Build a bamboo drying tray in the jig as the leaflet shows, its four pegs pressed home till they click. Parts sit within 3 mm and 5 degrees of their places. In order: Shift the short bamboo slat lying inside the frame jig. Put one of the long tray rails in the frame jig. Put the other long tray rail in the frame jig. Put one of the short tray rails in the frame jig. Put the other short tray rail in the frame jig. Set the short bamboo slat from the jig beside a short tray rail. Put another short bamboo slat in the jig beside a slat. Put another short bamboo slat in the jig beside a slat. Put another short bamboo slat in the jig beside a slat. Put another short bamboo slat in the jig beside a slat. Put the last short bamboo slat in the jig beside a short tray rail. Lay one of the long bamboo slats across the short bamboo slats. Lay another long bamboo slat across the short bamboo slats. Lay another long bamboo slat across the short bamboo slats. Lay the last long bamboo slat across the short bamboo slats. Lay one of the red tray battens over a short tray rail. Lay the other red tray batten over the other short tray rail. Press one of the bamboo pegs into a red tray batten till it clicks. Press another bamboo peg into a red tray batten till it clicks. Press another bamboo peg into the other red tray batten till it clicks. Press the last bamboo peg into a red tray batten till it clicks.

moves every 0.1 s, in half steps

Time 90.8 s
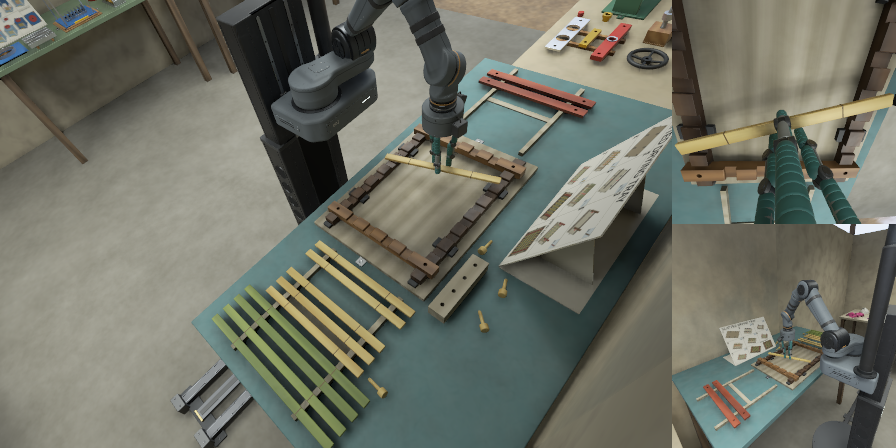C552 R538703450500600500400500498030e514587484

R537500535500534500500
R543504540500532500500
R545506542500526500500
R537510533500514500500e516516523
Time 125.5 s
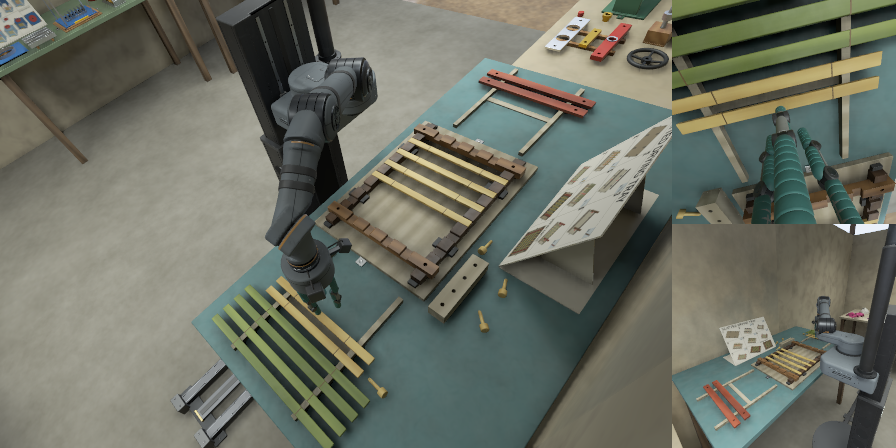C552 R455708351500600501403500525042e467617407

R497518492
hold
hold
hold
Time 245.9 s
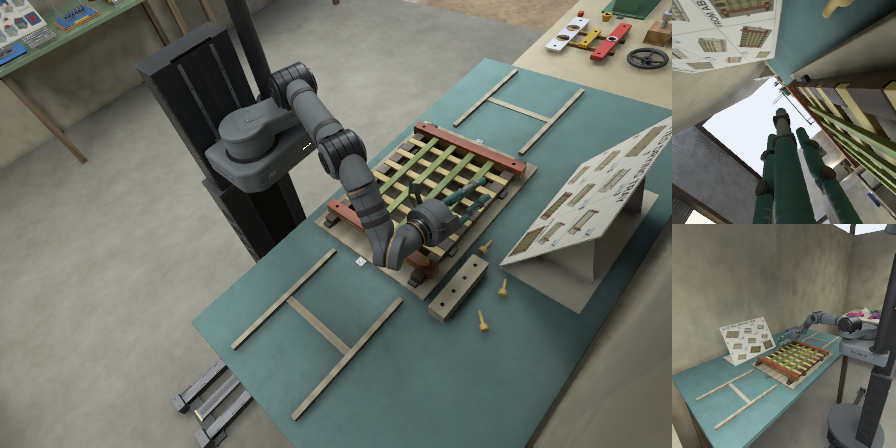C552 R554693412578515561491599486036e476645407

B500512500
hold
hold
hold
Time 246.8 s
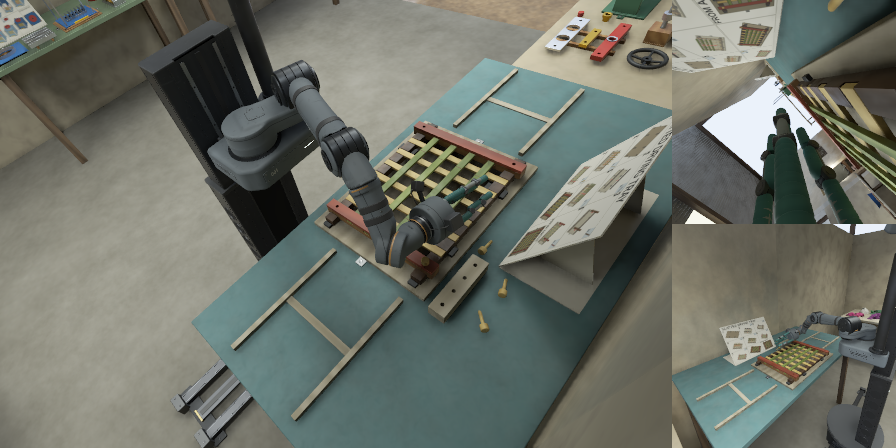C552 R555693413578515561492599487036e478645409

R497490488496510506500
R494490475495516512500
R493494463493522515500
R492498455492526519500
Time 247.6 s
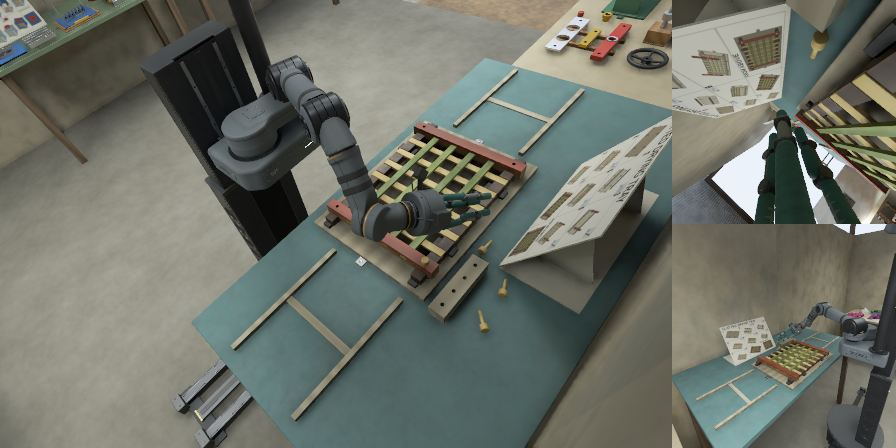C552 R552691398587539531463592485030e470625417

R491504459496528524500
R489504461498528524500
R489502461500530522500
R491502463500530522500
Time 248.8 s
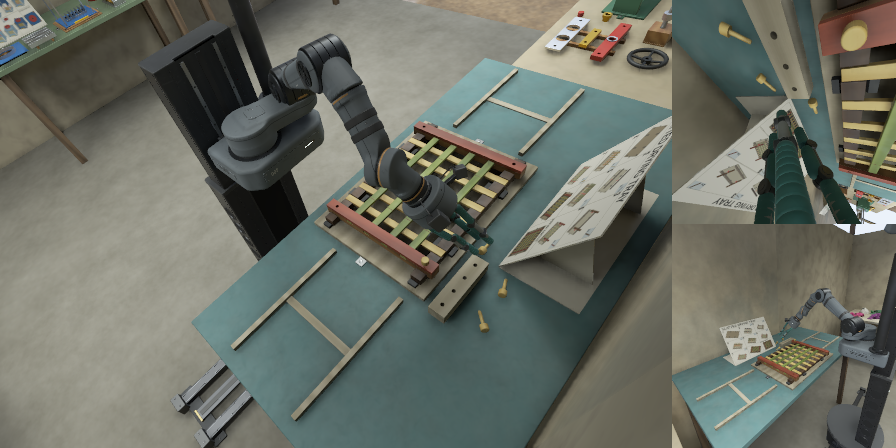C552 R545693373561577484429563530030e476601426

R489502467511530517500
R489502465511530515500
R489502465511530515500
R489502465513532513500
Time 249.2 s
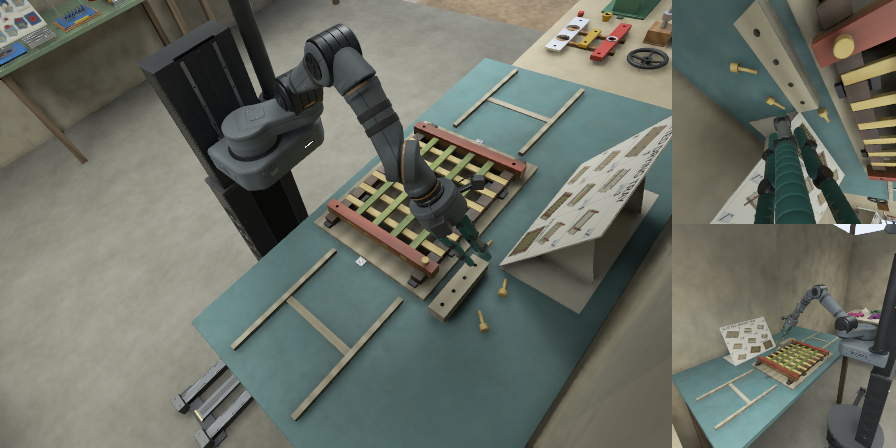C552 R543693365547585478431551551030e481595421

R489500465513532511500
R487500465515532511500
R487500465515532511500
R487502463513532509500
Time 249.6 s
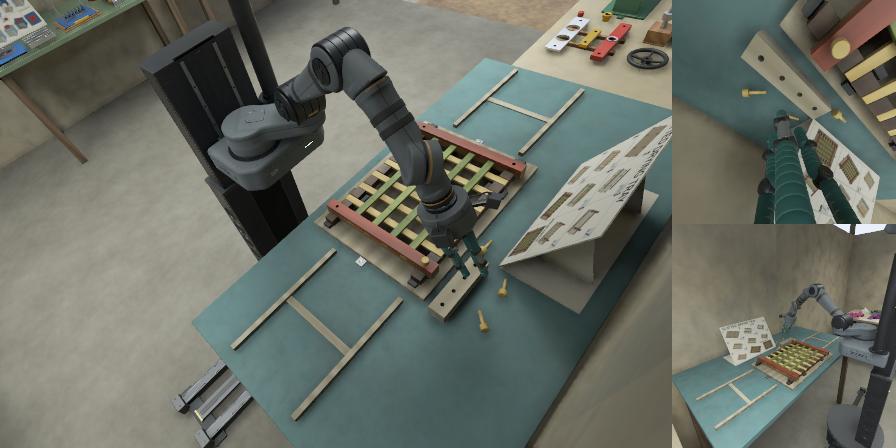C552 R541693357534591478442539572030e485595414

R489504461513534507500
R489506461513534507500
R489508461513532507500
R487512461514532505500
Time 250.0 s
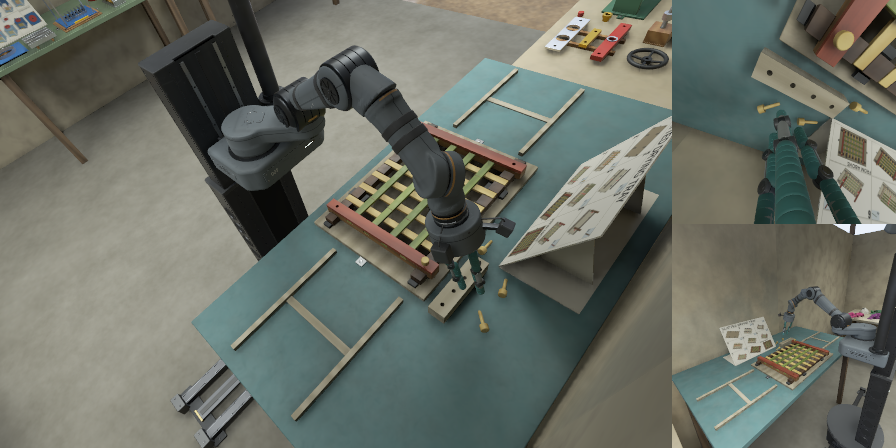C552 R538694350524595480458529586030e488600406

R489518463512534503500
R491528465512534501500
R492536469510532499500
R494542475508530499500
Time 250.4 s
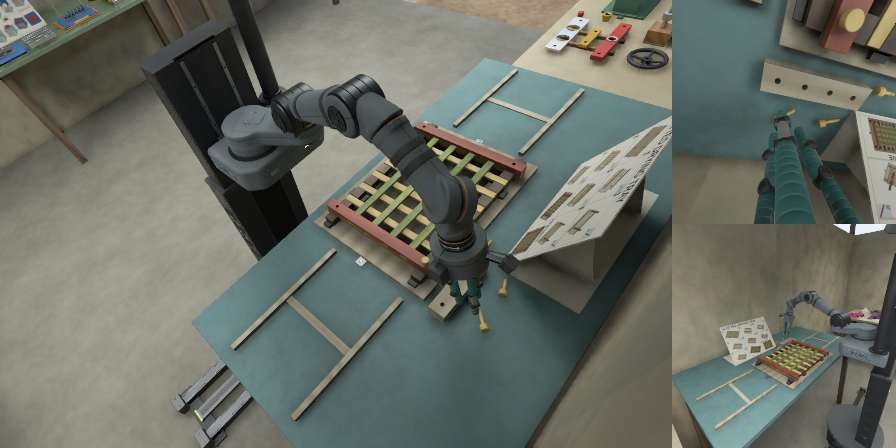C552 R536699342517597484481519596030e489609396

R497542486506528500500
R498536494502520500500
R498528498500510498500
R500516500
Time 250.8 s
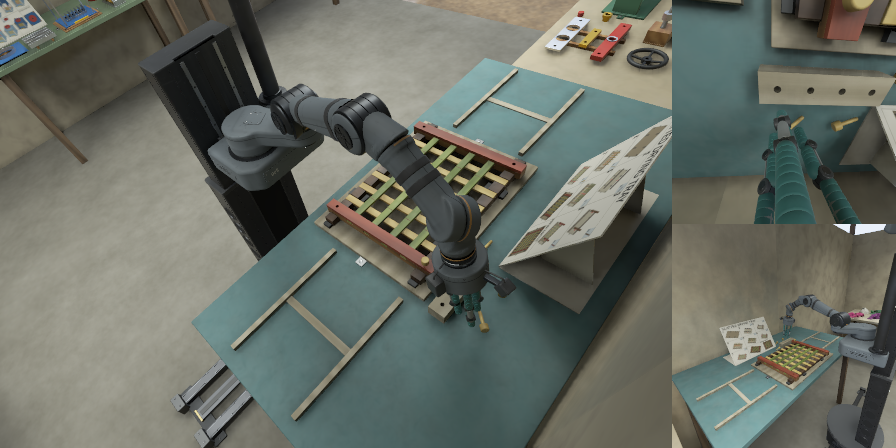C552 R535708339515598486500515599030e491615393

hold
hold
hold
R511496487
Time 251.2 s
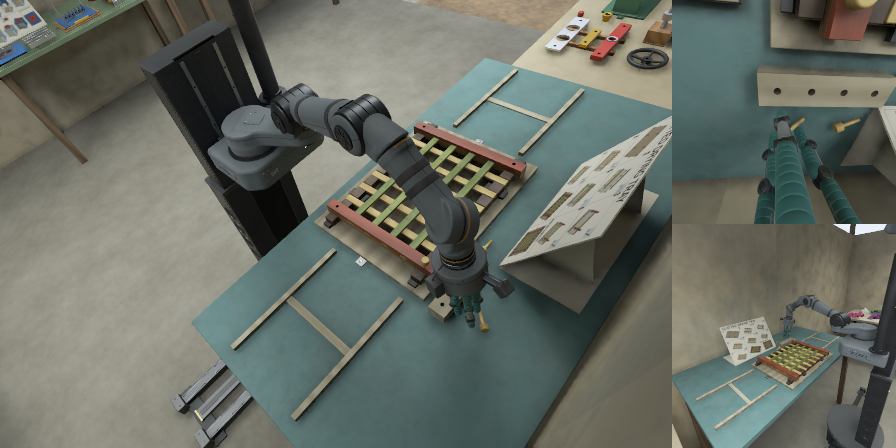C552 R536709339515598485500515599030e491615393

R524494472
R531502464
R531512466498500500500
R520522478
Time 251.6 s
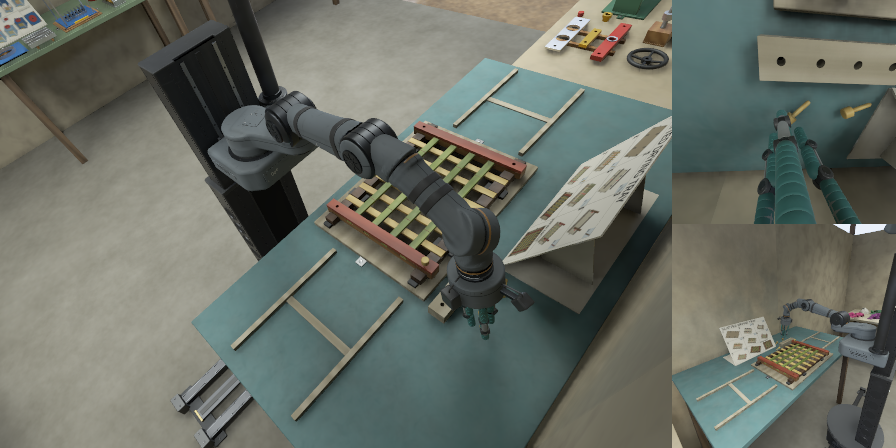C552 R542710332514598485500515599030e493624387

R511528491
R506526495
R504522496
R502512496
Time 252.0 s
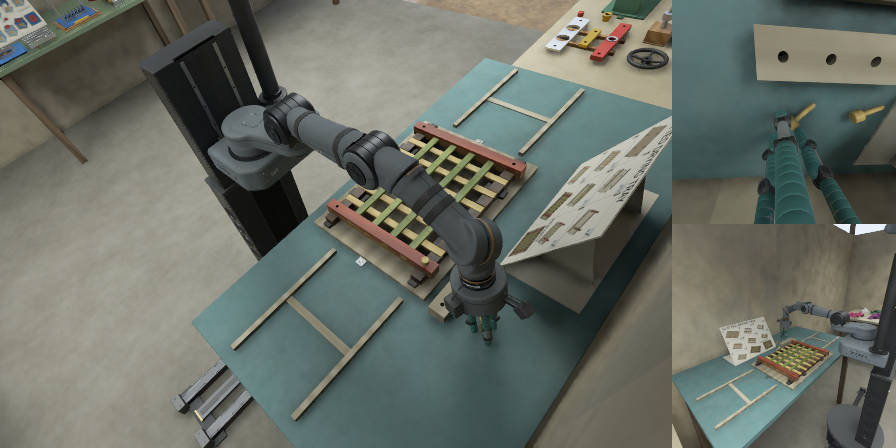C552 R543715331515598485500516599030e493630385

hold
hold
R500500500
R500502500500500500482
hold
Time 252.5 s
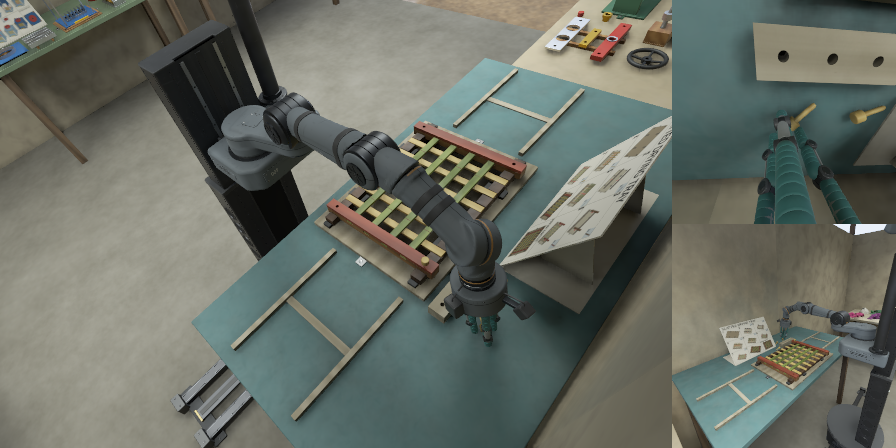C552 R543715331515598484500516599029e493631385

hold
hold
hold
hold
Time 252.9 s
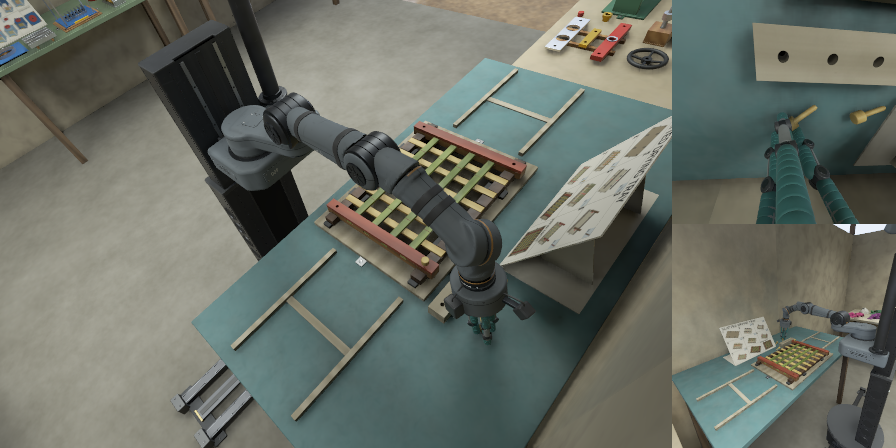C552 R543715331515598484500516599022e493631385

hold
hold
hold
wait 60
R500496500500498500500
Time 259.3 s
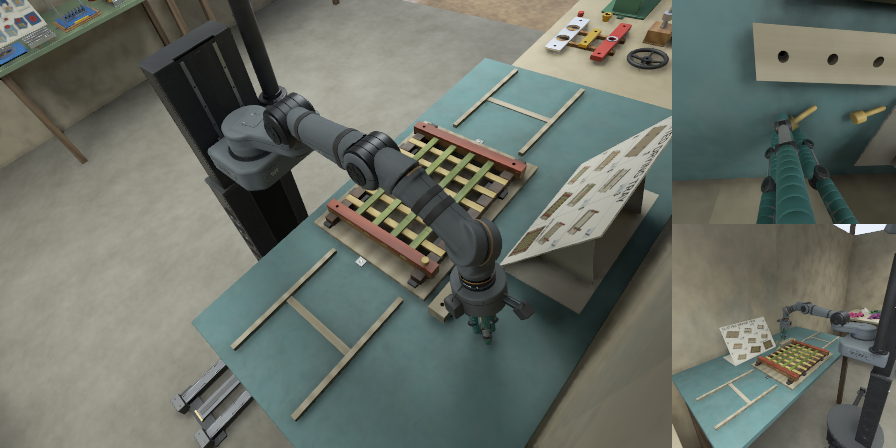C552 R543715331515598484500516599021e493631385

R500480500500494500500
R500462500498488500500
R498440502496478500500
R496424506492470499500
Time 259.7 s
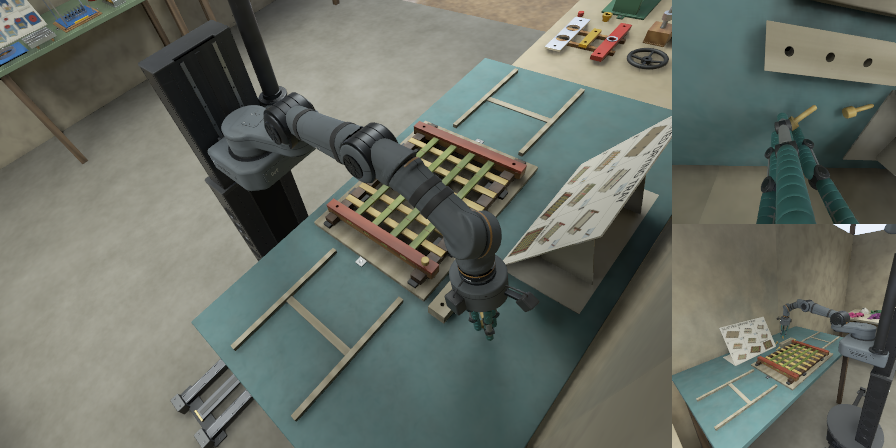C552 R543707331517597484490518598021e492624386

R487424515490468499500
R476430526488466499500
R467448537488466499500
R460466545488466499500e467430560
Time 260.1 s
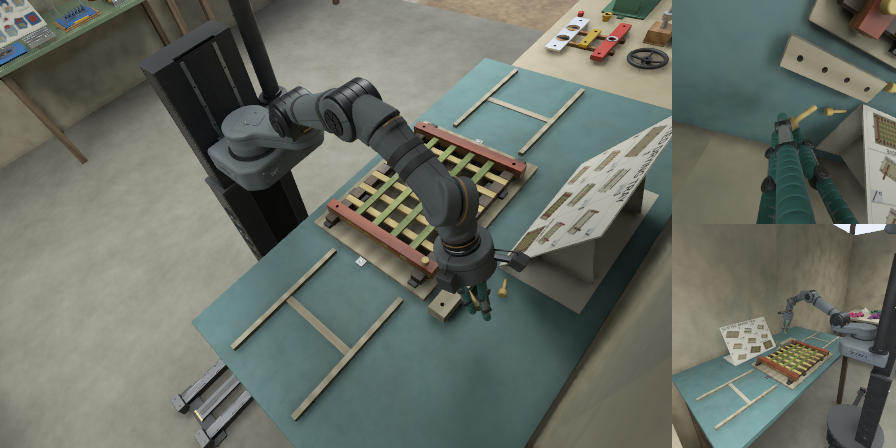C552 R538692336523595480465528590021e487605395

R456482549486468497500
R456492551486468495500
R456498551486466495500
R456500547489466493500
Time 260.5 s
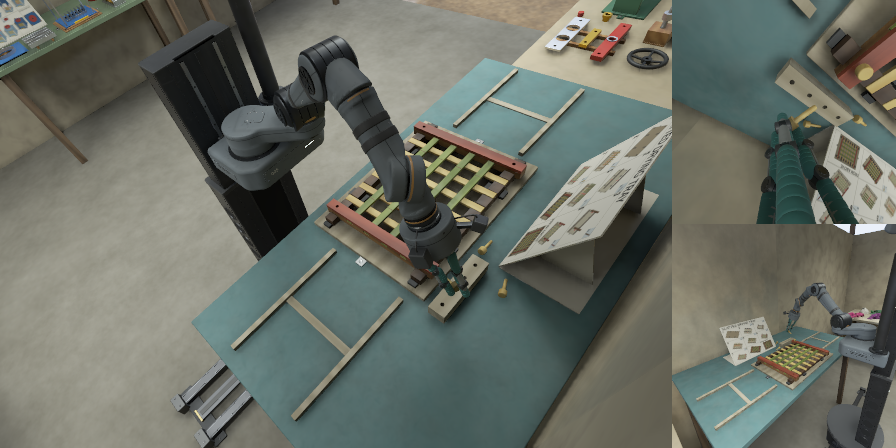C552 R528689347533591476446540574021e478592408

R460500547489468491500
R460500547489468491500
R462500545487468489500
R464500543487468487500
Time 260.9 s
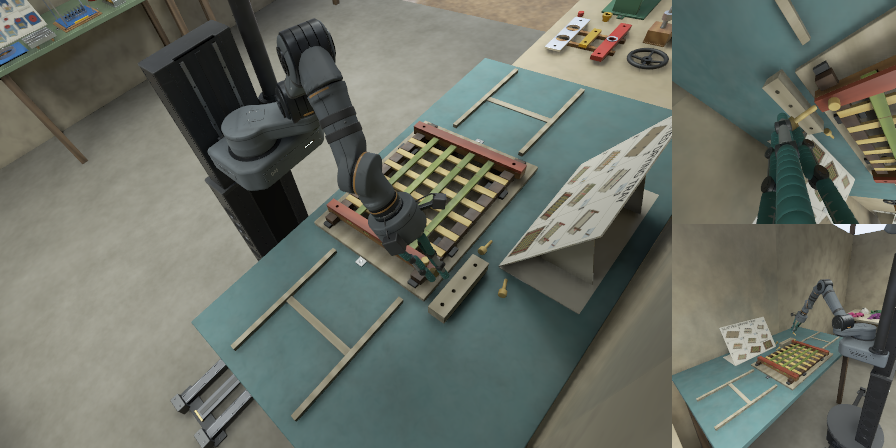C552 R519689357546586476434551555021e469588416

R463500541487468487500
R462498543489468487500
R464498543489468485500e451518516
R465498541489468483500e451516506
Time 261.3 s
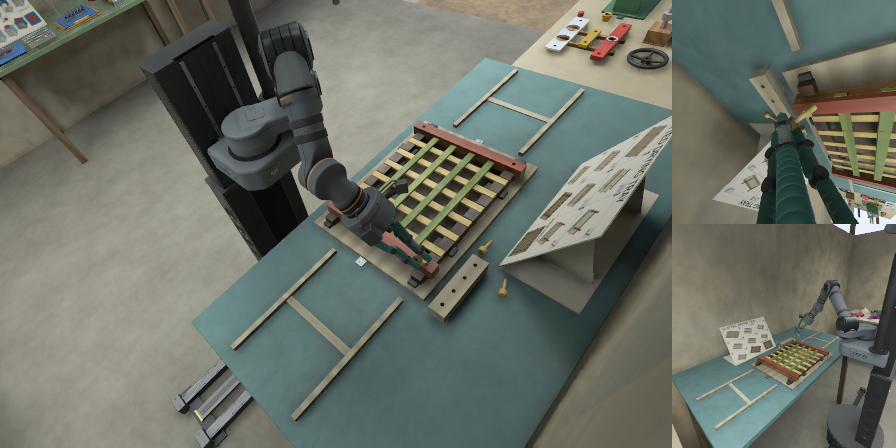C552 R511689366560578481429563533021e458590421

R463498541491468481500e453514490
R463498539491468481500e453516484
R464498543494468479500e453518482
R462498545496468480500e454526476
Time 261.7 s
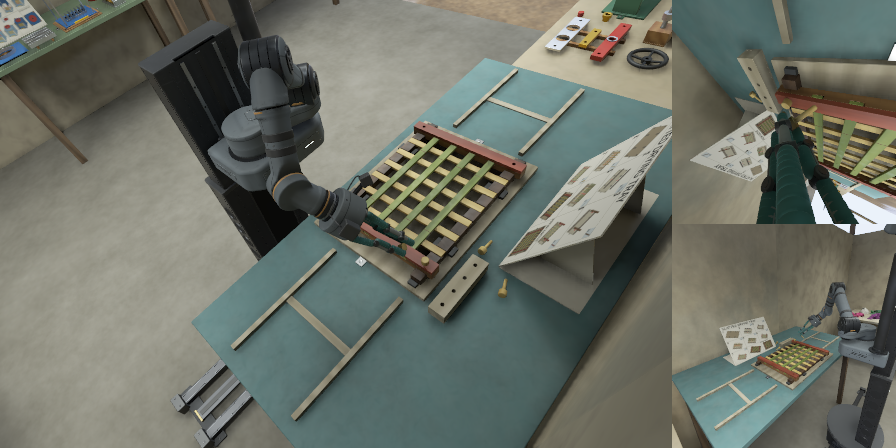C552 R503688376574567492434574512021e448594419

R462500543496468480500e456528468
R462500543498470480500e459524459
R462498543500470478500e460528455
R462498545500468478500e462530453
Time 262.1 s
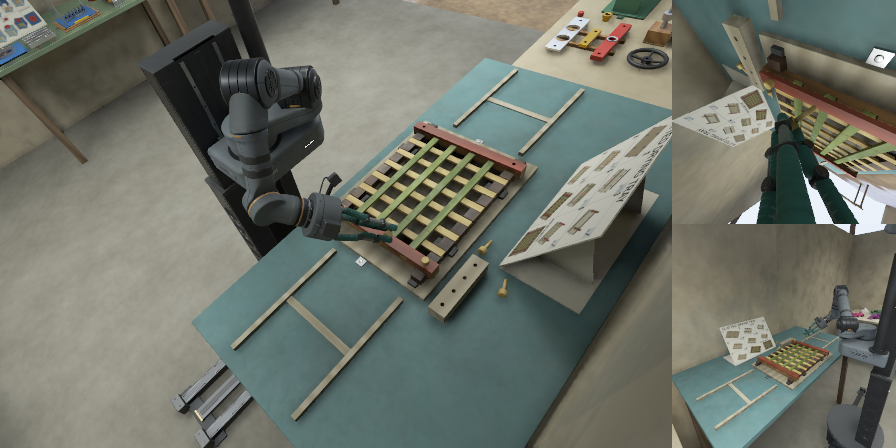C552 R495688385584554507446584496021e438599412

R460498547500468478500e462532449
R460498547502468478500
R460498547504468478500
R458498549506468478500
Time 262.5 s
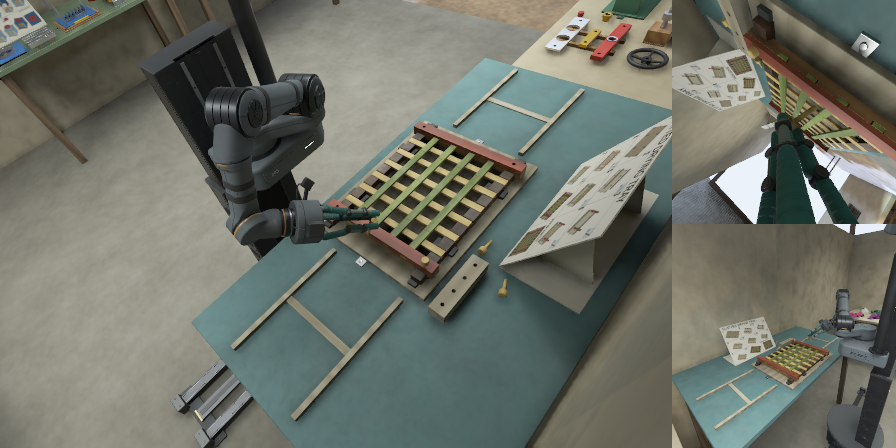C552 R486687396588540527463592485021e430606403

R456500549506468478500
R454500548508468477500
R454498550510468479500
R452498552510470479500
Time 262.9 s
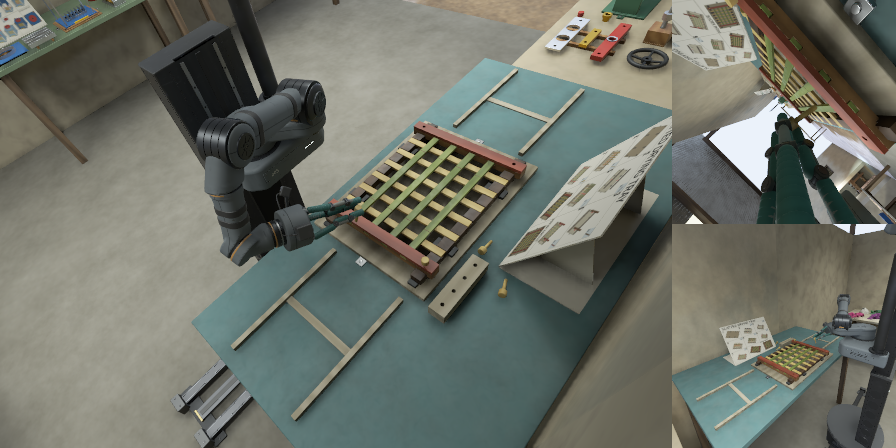C552 R476687406584523548483597484021e424616394

R449500556510470479500
R449502556512468481500
R450506552513470483500e486552471
R454512548511474485500
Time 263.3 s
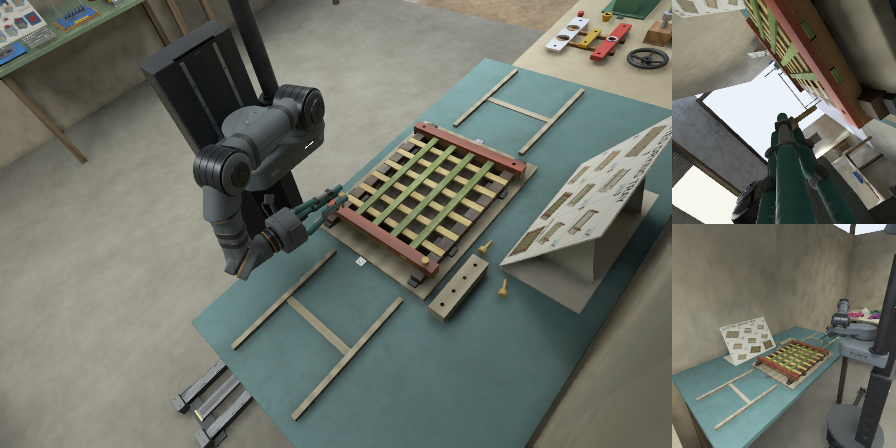C552 R465687418574506566501600490021e419627387

R467518537507482491500
R478520520504490496500
R489514509
R498506504500498500500
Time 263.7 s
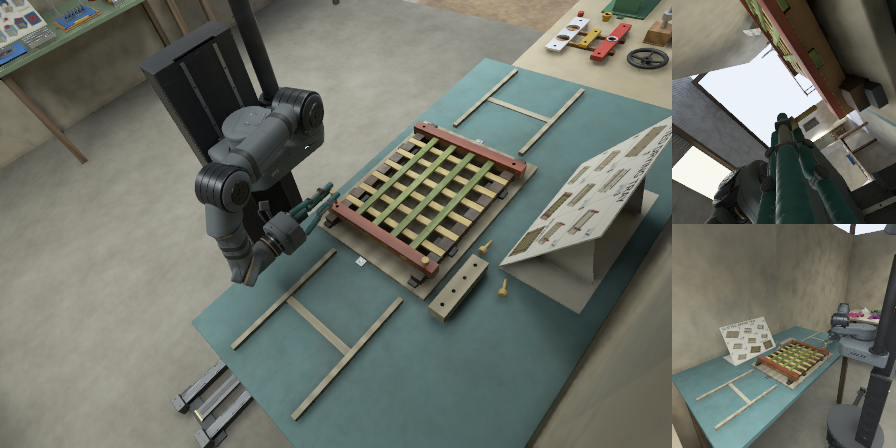C552 R460690424569499572507600495021e416634384

hold
R500500500
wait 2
R498500500
hold
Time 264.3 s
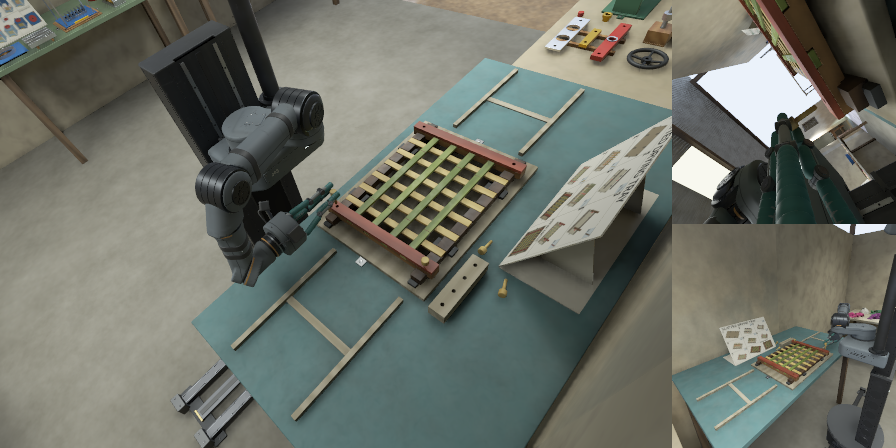C552 R460691424569500573506600495021e417634384

hold
hold
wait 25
R500506498498500500500
R500510498
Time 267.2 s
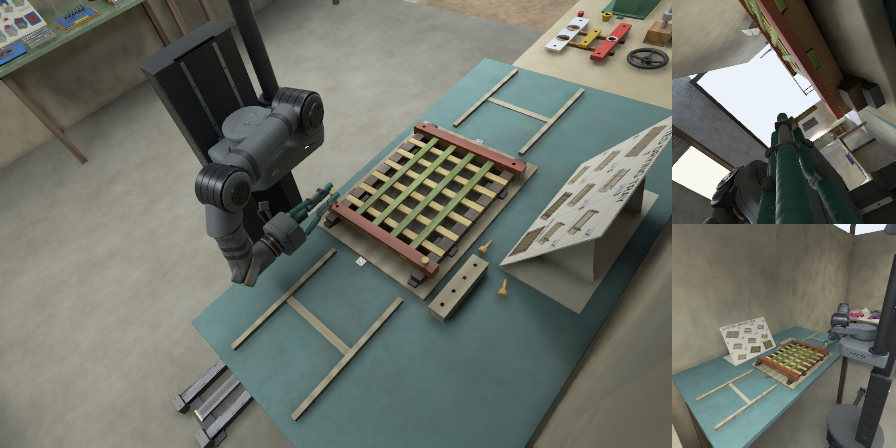C552 R460691424569500573506600494021e417635384

R500510498
R500510500500500502500
R500508500
R500506500
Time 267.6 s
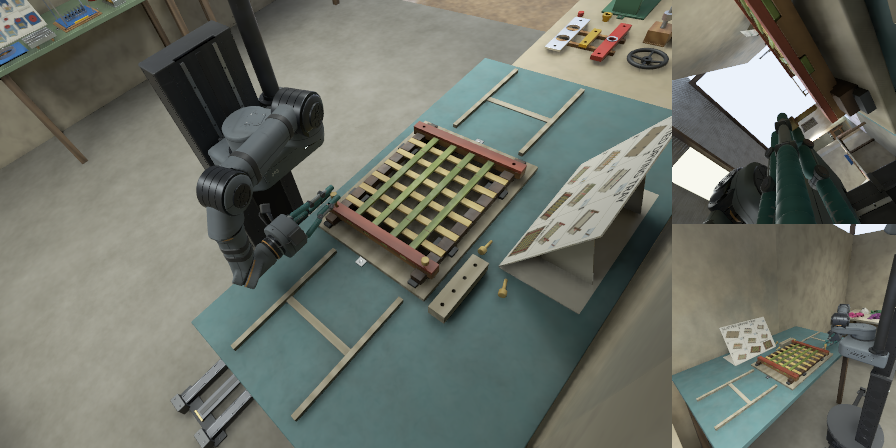C552 R460693423569500573506600494021e417636383

R500506500
R500506500
R500506500
R500500500
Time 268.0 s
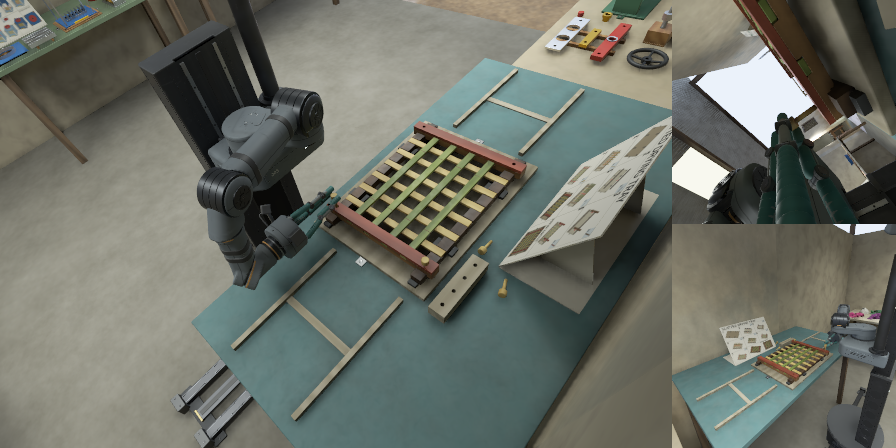C552 R460694423569500573506600494021e416637383

hold
hold
hold
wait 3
R500498500
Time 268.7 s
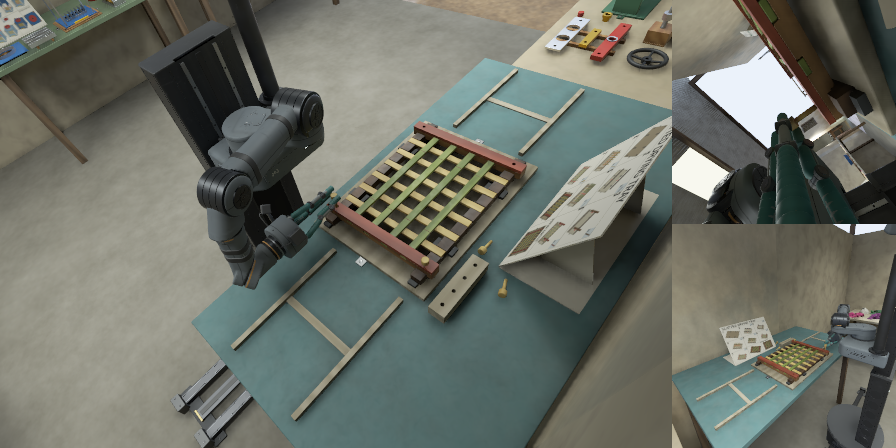C552 R460694423569501573506600494021e416637383

R500494500
R500494498
R502498496
R504502496500498498500
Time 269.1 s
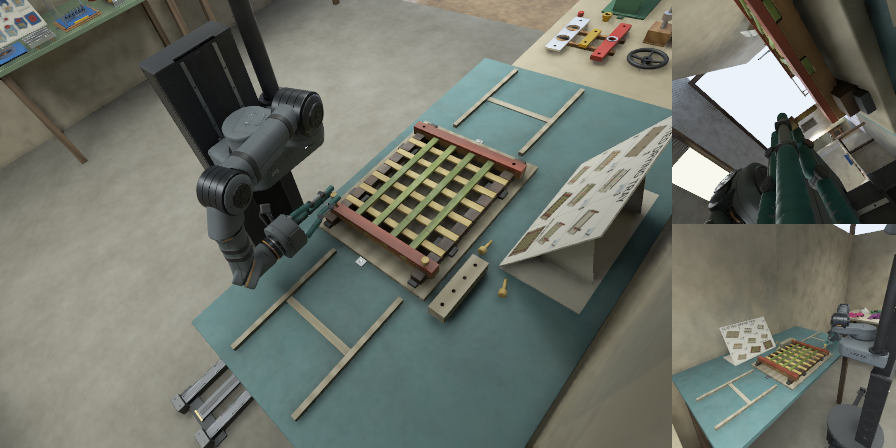C552 R460693423568501573506600494021e417636383

R502504498
R500504500
R500504500
R500506500
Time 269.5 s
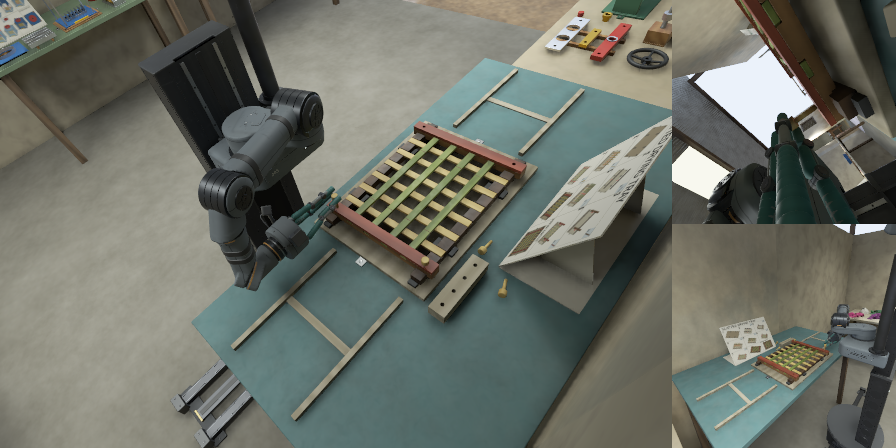C552 R461694423568500573507600494021e417637382

R500506500
R500500500
hold
hold
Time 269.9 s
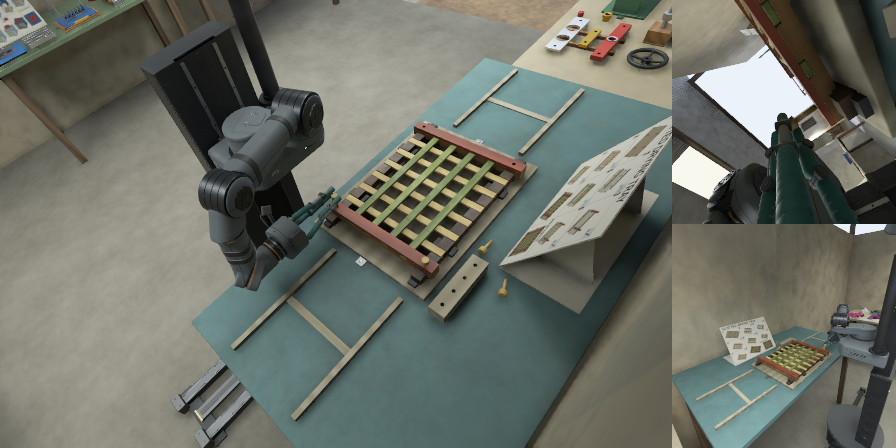C552 R461694423568500573507600494021e417637382

hold
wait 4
R500496500500502502500
R500494502
R496496506
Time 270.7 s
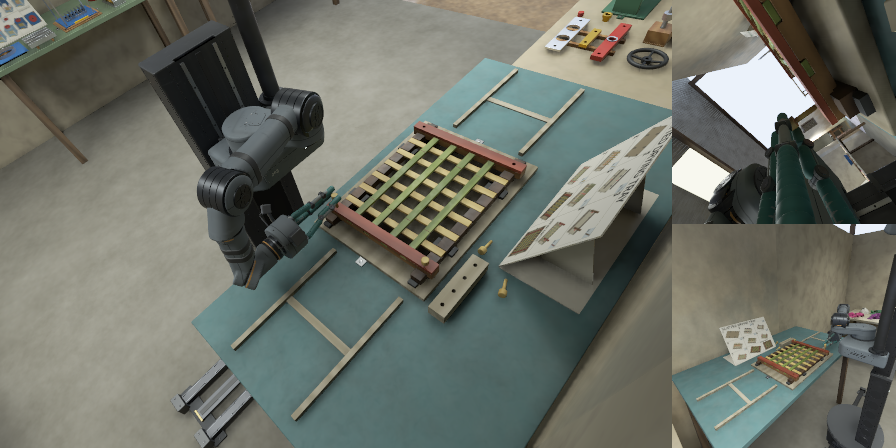C552 R461693423569501573506600494021e417636383

R493500507
hold
R500504502
R500506500
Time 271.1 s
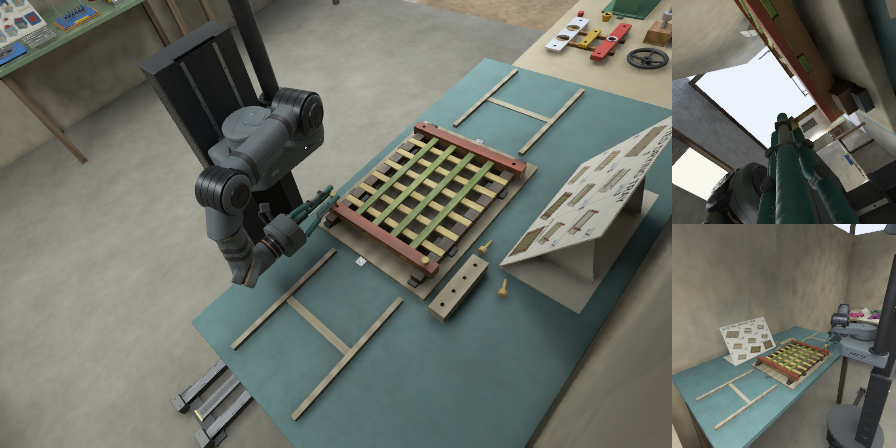C552 R460693424569501573506600494021e416636384

R500506500
R500506500
R500500500500500500500
hold
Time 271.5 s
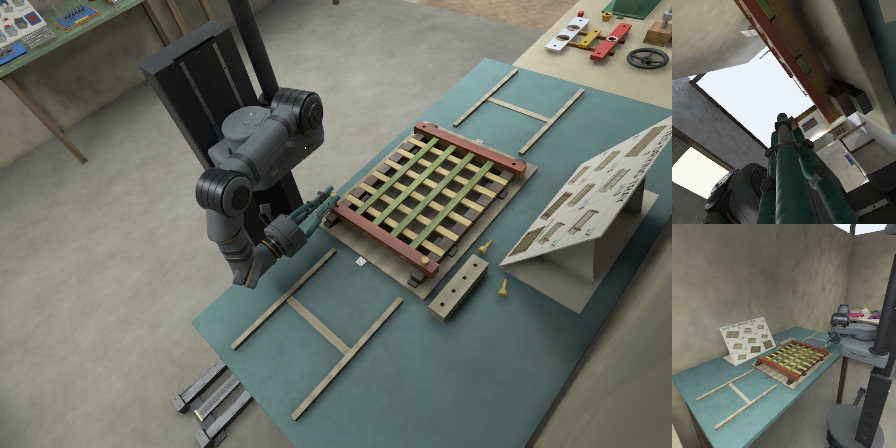C552 R460694424569500573506600494021e416637383

hold
hold
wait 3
R500500500498500500500
R500496500
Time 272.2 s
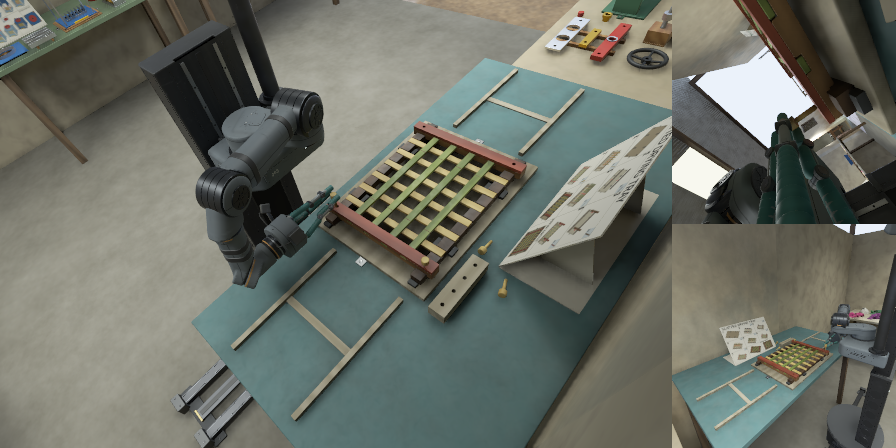C552 R460694424569501573506600494021e416637383

R500494500498498502500
R502496500
R504498500
R504502500
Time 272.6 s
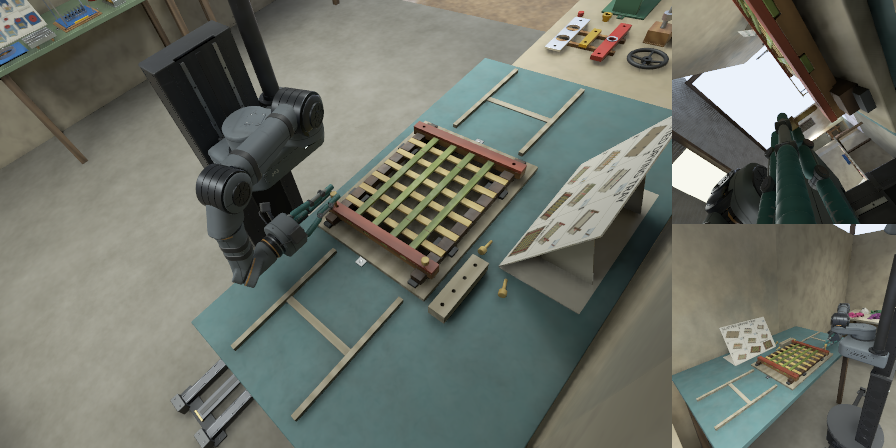C552 R460693424568502573505600493021e417635384

R502506500
R500506500
R500506500
R500506500
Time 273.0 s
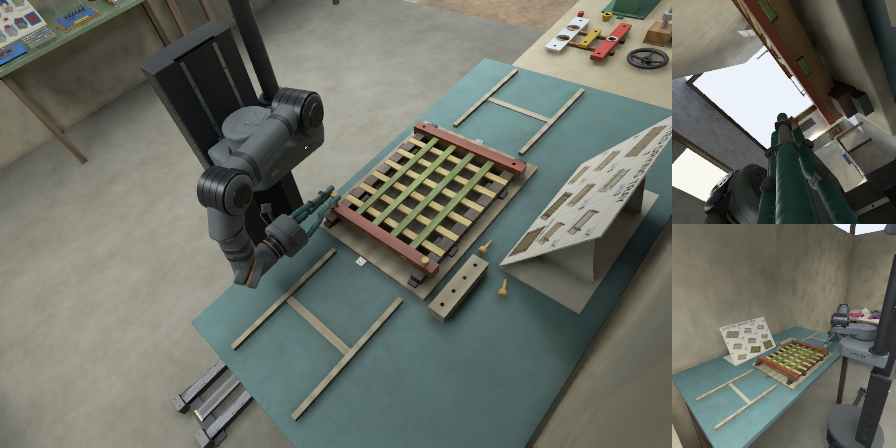C552 R460694424568502573505600493021e417636383

R500506500
R500506500
R500504500
R500502500
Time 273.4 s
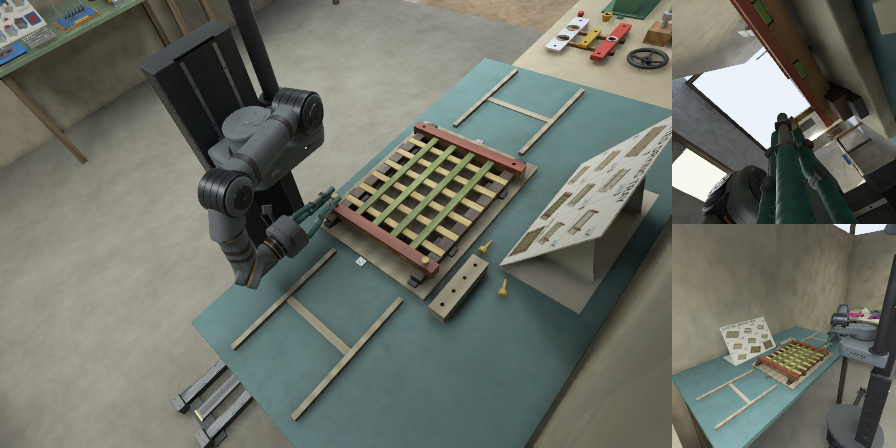C552 R460695424568502573505600493021e417637383

hold
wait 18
R502500502
R504502502
hold
